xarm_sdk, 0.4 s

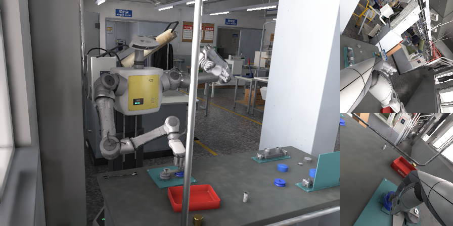R 568 -40 48, -1 -1 -100, 97 -26 0, 0, tips 18 40 122, 19 64 124, 7 47 80, -11 43 71. L 503 233 523, 70 -70 -15, -64 -70 31, 104, tips 9 10 133, 25 -112 135, 7 -113 135, -11 -113 131. Camera 1575 -855 678, -78 57 -25, 58 81 4
right.set_servo_cartesian([568.3, -39.9, 47.6, -179.8, 0.5, 75.2])
right.set_gripper_position(0)
right.move_thumb(17.9, 39.8, 122.3)
right.move_index(18.7, 64.1, 123.8)
right.move_middle(6.8, 47.3, 79.8)
right.move_ring(-10.7, 43.3, 71.0)
left.set_servo_cartesian([503.0, 232.5, 522.8, 115.6, -69.8, 20.7])
left.set_gripper_position(850)
left.move_thumb(8.8, 9.9, 133.1)
left.move_index(24.9, -112.5, 134.8)
left.move_middle(6.5, -112.5, 135.3)
left.move_ring(-11.4, -113.3, 131.3)

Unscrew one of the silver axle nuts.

right.set_servo_cartesian([568.6, -40.6, 47.7, -179.7, 0.3, 105.4])
right.set_gripper_position(4)
right.move_thumb(17.8, 44.4, 120.7)
right.move_index(19.0, 58.7, 121.3)
right.move_middle(6.9, 47.3, 74.7)
right.move_ring(-10.7, 43.4, 66.2)
left.set_servo_cartesian([503.3, 232.3, 522.8, 115.7, -69.8, 20.5])
